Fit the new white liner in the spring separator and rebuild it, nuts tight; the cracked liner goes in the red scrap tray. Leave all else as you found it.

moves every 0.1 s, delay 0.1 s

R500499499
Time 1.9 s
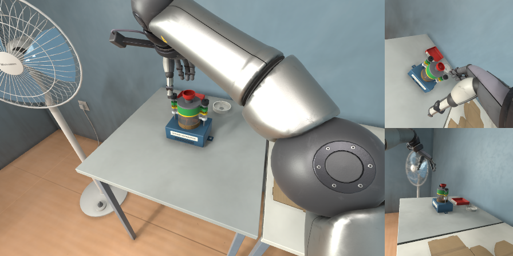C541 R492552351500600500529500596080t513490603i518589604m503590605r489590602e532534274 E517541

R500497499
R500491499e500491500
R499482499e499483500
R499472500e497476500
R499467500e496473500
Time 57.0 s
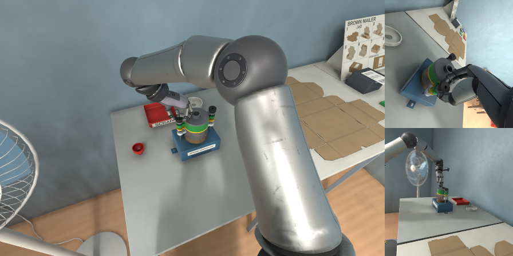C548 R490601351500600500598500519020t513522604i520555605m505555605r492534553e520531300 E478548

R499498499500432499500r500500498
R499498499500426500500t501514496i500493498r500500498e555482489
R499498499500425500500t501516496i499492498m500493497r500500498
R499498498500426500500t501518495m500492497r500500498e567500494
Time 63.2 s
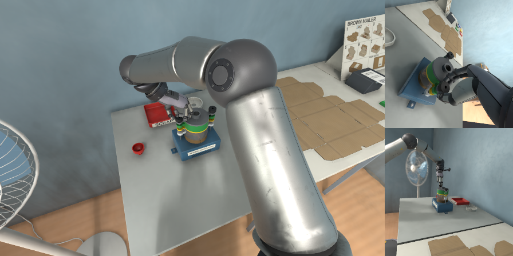C548 R490600351501600500600499506024t513520604i520557606m505558605r492534555e517532300 E478548

Rt500499500i500498500m500499500
Rt501507498i499496498m500497498r500500499
Rt501515495i499493497m500494496r500500497
Rt502521494i499490497m499491496
Rt502519494i499490497
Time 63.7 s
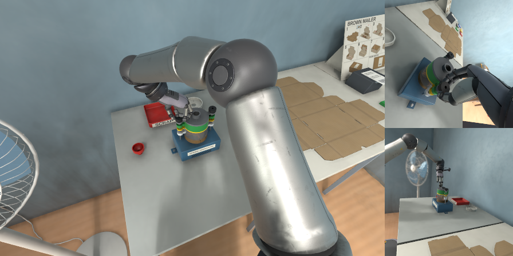C548 R490601351501600500600499506020t513522604i520555605m506555605r492534554e517532300 E478548

R500499499501488500500i498490497m499491497r500500498
R500499499501465501500r500500498e521482492
R500499499501442501500r500500498
R500499499500429500500e547473486
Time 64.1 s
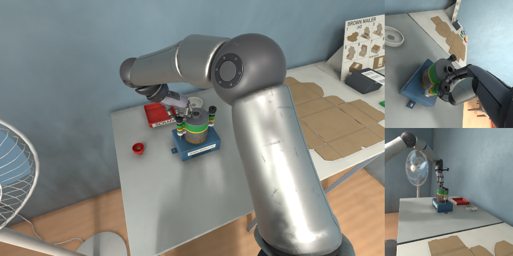C548 R491601351500600500597500526019t513523604i519555605m504555605r492534551e519530299 E478548

R500499499500423500500i499490497r500500498
R500499499500422499500e564487490
R499499499500423500500
R499499499501426500500t500519494m501493497r500501498
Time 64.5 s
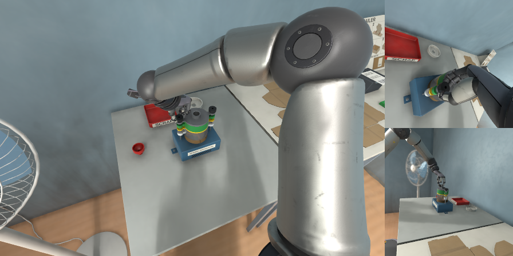C548 R491601352500600500546500589019t514522604i520554605m504554605r492534549e535522295 E478548

R499499498501432500500e565516500
R499499498501439500500
R499499499501444500500
R499499499501447500500t499518494r500501499e545534507
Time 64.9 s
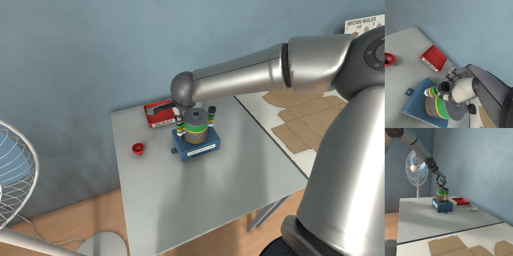C548 R490601351500600500473500596019t513523604i520555605m505555605r492535547e555525294 E478548

R500499499501448500500
R500499499501449500500
R500499500501448500500
R500499500501448500500
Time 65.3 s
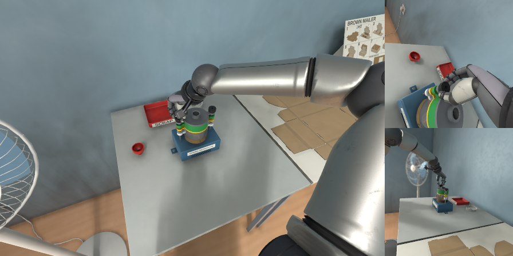C548 R490600351500600500425500566019t512523604i520555605m505555605r492536547e568536297 E478548

R500499500501448500500
R500499499501447500500t502518494m500491497
R500499499501443500500
R500499499500435500500e467523526
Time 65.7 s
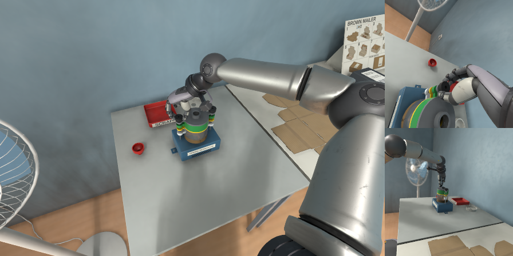C548 R490600351501600500401501515019t512523604i520555605m506555605r492536547e571548302 E478548

R499499499500427500500
R499499499500423501500
R499499499500434501500
R499499498500457501500
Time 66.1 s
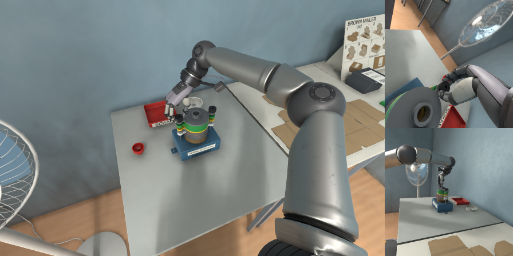C548 R490600351501600500419501441019t513523604i520555605m506555605r492536547e558554311 E478548

hold
hold
hold
hold
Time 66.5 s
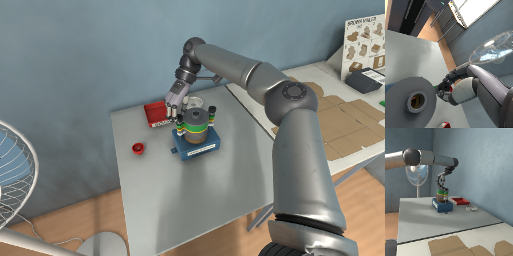C548 R490600351499600500438500422019t513523604i520555605m506555605r492536547e548556314 E478548

R499499499500503500500t501514496i499492498m499493497
R499499499500510500500t500505499i500497499m500498499
R500499499500530500500t500499500i500501500m500501500
R500499499501550500500t500498500i500502500m500502500e548494485
R500499499500564500500t500497500i499504500m500503500
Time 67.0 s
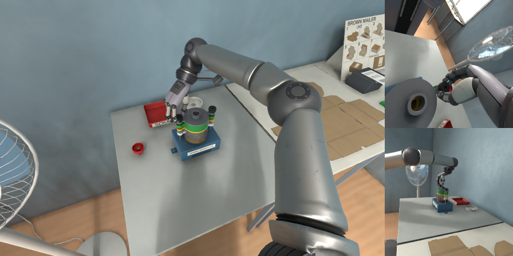C548 R490600351500600500430500429021t513521604i521555605m506556605r492536547e551555313 E478548

R500499499500568501500t500496500i499504500m500504500
R499499499500564502500t500496500i500505500m500505500r500499504
R498498498500558502500i500503500r500499505
R498498498500553502500m500502500r500500506e519479480
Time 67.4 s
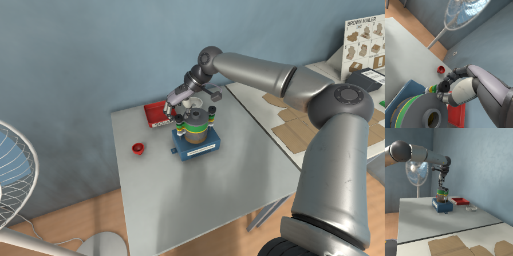C548 R490601352501600501400501492030t512518604i520560605m506560605r492535547e567552306 E478548

R498498498500551502500r500499505
R499499499500550501500r500499504
R499499499500550501500e487459483
R499499499500551501500
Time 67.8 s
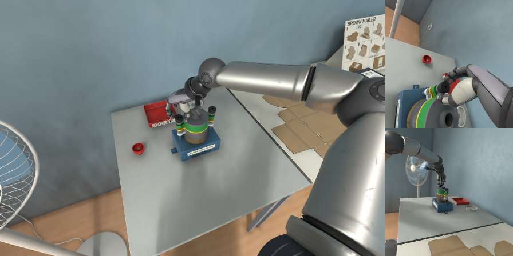C548 R490601351501600500412500548033t512516604i520562605m506562605r492534554e571544300 E478548

R499498499500551501500
R500498500500551501500e461460487
R500498500500552501500
R500499500501557501500
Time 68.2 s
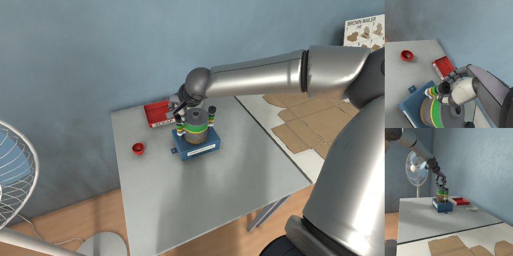C548 R490601351501600500451501587033t512516604i520562605m506562605r492534555e562529295 E478548

R499499500501562501500e443478496
R499499500501568500500
R499499500501572500500
R499499499501575500500e435505506
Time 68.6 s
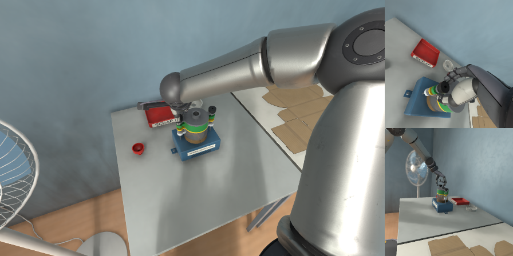C548 R491601352500600500515500599033t512516604i520562605m506562605r492534555e545521293 E478548

R498499498501576500500
R498500498500576500500e447524515
R498500498500576500500
R499500498500576500500e462537521
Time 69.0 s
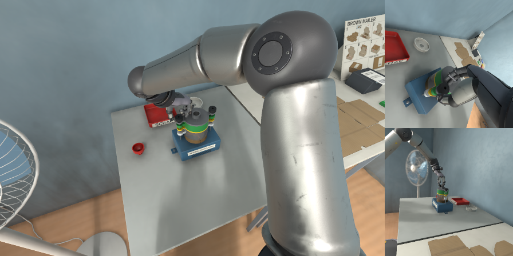C548 R491600352500600500584500555033t512516604i520562605m506562605r492534555e525524295 E478548

R499500498500572500500e466537517
R499499498500553500500
hold
hold
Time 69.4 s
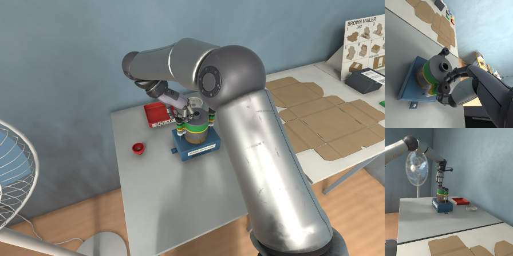C548 R491601351500600500598500479033t512516604i520562605m506562605r492534555e513535301 E478548

R500499498500503500500
R500499499
hold
hold
Rt500504500i500495500m500495500
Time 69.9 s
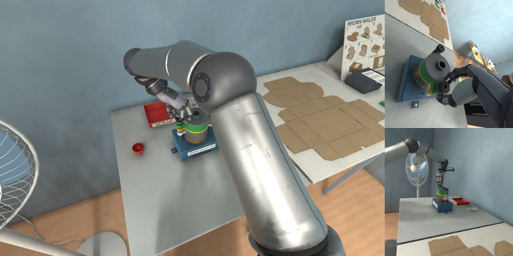C548 R490600351500600500595500469033t512516604i520562605m506562605r492534555e512536301 E478548

hold
Ri500495500m500495500
Rt500503501i500494500m500494500
Rt500503501i500494500m500495500
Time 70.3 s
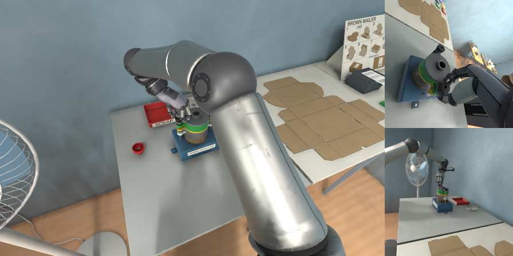C548 R490600351500600500595500469024t513520604i520557606m506557605r492534555e512536301 E478548

Rt500504500i500499500m500499500
Rt500505499i499497499m500497499
Rt501512496i499494498m499494497r500500498
Rt502519494i498489497m499490496
Rt502519494m499490496r500500497
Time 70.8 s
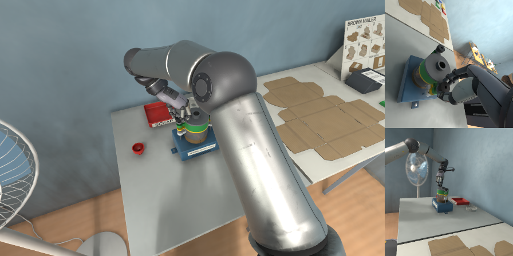C548 R490600351500600500595500469020t512522604i520555606m505555605r492534554e512536301 E478548

R499499499500487500500t502519494i498488496m500489496
R500499499500465500500r500500498
R500498499500443500500r500500498
R500498499500430500500r500500498e527461477
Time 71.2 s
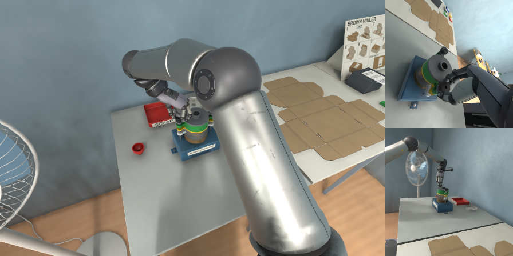C548 R491600351500600500599500489019t513522604i519554605m505554605r492534552e513534300 E478548

R499498499500425500500
R499498499500423500500t501520493r500500498e547469482
R499498499500423500500
R499499499500423500500e563485490
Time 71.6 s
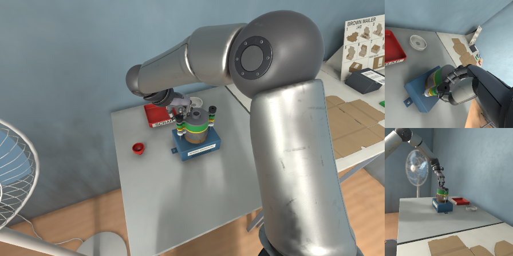C548 R491600352499600500575501566019t513522604i519554605m505553605r492534549e523522293 E478548

R499499498501425500500i499490497m500492496r500501499
R499499498501429500500e568505500
R499499498501435500500
R499499498501441500500m499491497r500501499
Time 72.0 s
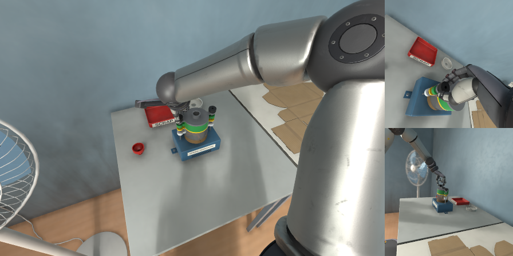C548 R490600351500600499503501600019t513522604i520554605m506554605r492535548e542519291 E478548

R500499499501446500500e555530510
R500499499501448500500
R500499499500449500500
R500499499500449500500
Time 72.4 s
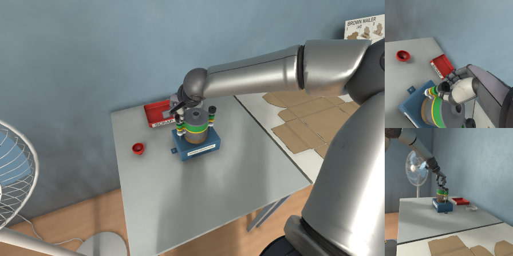C548 R490600351500600500445500584019t513523604i520554606m504555606r492536547e560527294 E478548

R500499499501449500500
R500499499501449500500
R500499499501449500500
R500499500501448500500
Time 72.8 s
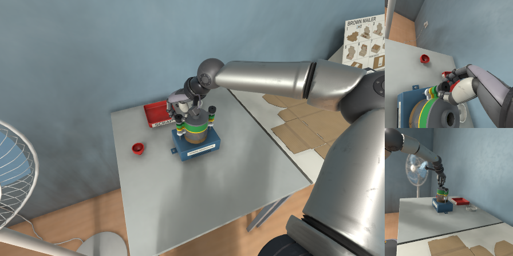C548 R490600351500600500409501542019t513523604i520554606m504554606r492536547e570542299 E478548

R500499500500443500500
R500499499500435501500e468526527
R500498499500428501500
R500496499500424501500t500518494i498488496m500490495r500501499
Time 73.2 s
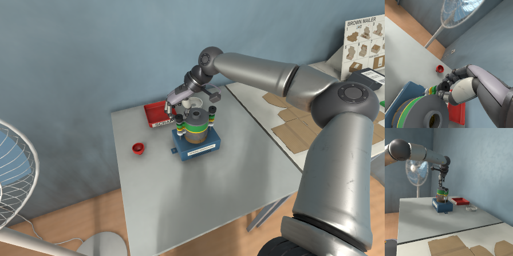C548 R490600351501600500402501479019t513523604i520555606m504554606r492536547e566551306 E478548

R499495499500435501500
R499495499500458501500
hold
hold
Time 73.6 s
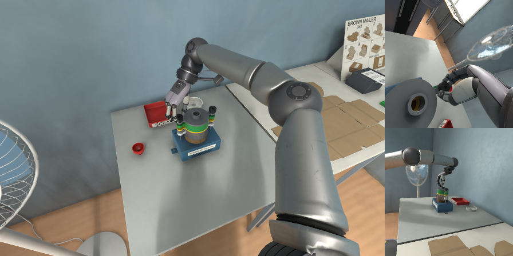C548 R491600351499600499435499424019t513523604i520555606m504554605r492537546e550556313 E478548

hold
hold
hold
hold
R499496499500503500500t500509498i499494498m500495498
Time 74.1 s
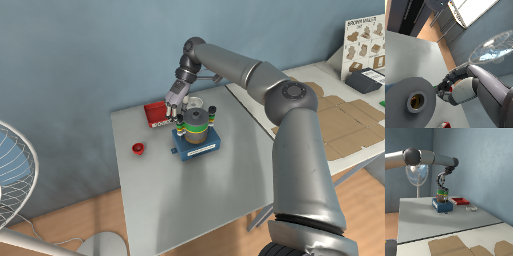C548 R490600351500600500437499422019t513523604i520555606m504554605r492537546e548556313 E478548

R499496499500509500500t499500500i500499500m500499500
R500497499501529500500t500499500i500502500m500502500
R500498499501549499500t500498500i500503500m500503500
R501499499500563499500t500497500i500503500m500504500e555490478
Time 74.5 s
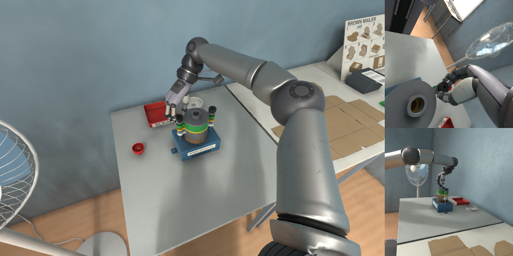C548 R490599351500600501420501440024t513521604i520557606m504557606r492537546e555554312 E478548

R500500498500568501500t500495500i500506500m500506500r500499502
R499500498500563502500t500496500i499505499r500499504
R498499498500557502500t500498500r500499504
R498499498500552502500i500501499r500499505
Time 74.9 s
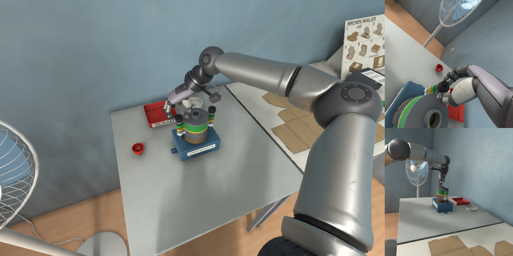C548 R490600352501600501400501499033t513517604i520562605m504562606r492536549e567551306 E478548

R498499499500550501500i500499500m501500499r500499504e508473481
R499499499500549501500r500499504
R499499499500549501500m501500500r500499503
R499499499500549501500
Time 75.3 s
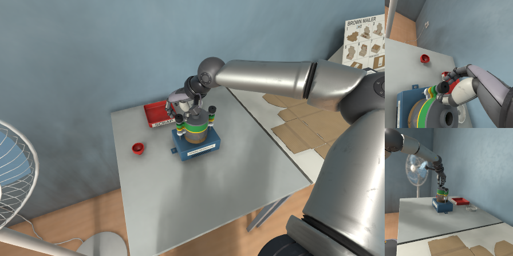C548 R490600351501600500415501552033t512517604i520562605m505562605r492534554e570542299 E478548

R499499499500549501500e464451481
R500499499500549501500
R500499500500550501500
R500500500500553501500e447469488
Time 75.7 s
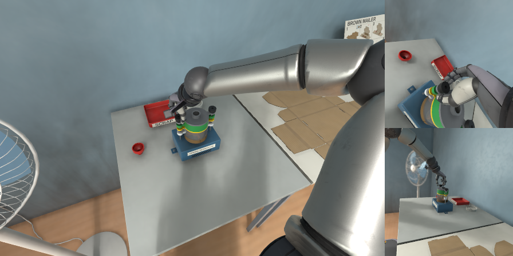C548 R490600351500600499454501589033t512517604i520562605m506563605r492534555e561527294 E478548

R499500500501553500500
R499499500501540500500
R499499499501524500500
hold
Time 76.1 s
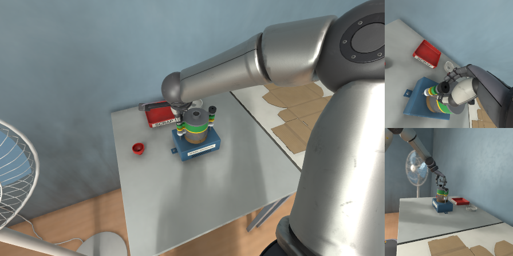C548 R491600351500600500504500600033t512517604i520562605m506563605r492534555e545519290 E478548

hold
hold
hold
Rt500505500i500496500m500495500
hold
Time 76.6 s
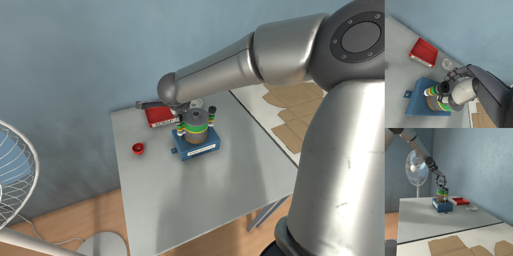C548 R490600351500600500509500600033t512517604i520562605m506562605r492534555e542518290 E478548

Ri500496500m500495500
Rt500504500i500496500m500495500
Ri500496500m500495500
Rt500499500i500498500m500499500
Rt500506498i500498499m499497498r500500499
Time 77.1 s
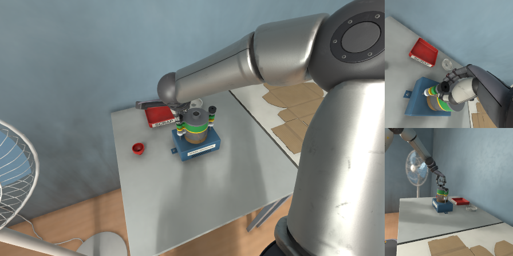C548 R490600351500600500509500600021t513522604i520556605m505556605r492534555e542518289 E478548

Rt501514496i499494498m499493497r500500498
Rt502520494i499491497m499490496r500500497
hold
R499499500500490500500i499491498r500500498
R499500500500472500500r500500498e531510505
R499500500500456500500r500500498
R499500500500449500500r500500498
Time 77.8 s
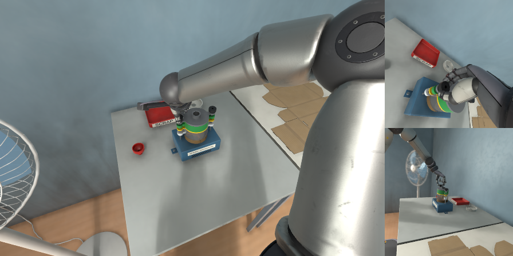C548 R490600351500600500500500600019t513523604i520555605m504555605r492534552e545519290 E478548

R499500500501447500500
R499500500501448500500t501518494r500500498e551543517
R499500499501448500500
R499500500501448500500
